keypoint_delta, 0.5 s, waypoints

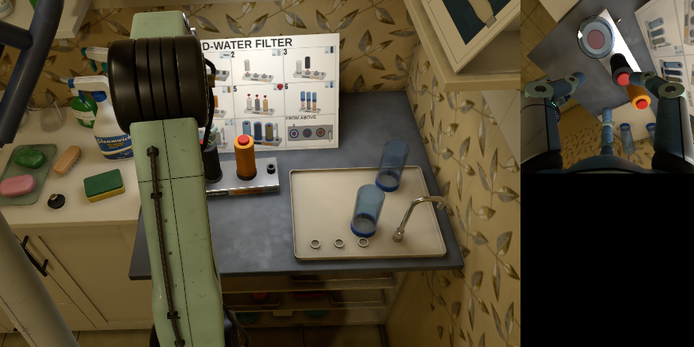R -183 702 703, 0 100 0, 89 0 46, 72, tips 0 -44 146, 38 22 146, -38 22 146. Base. Camera 910, -3 77 64, 100 4 0

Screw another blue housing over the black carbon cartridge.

R620500462552500451453499548t500500500i501500500m500500500 B500500500
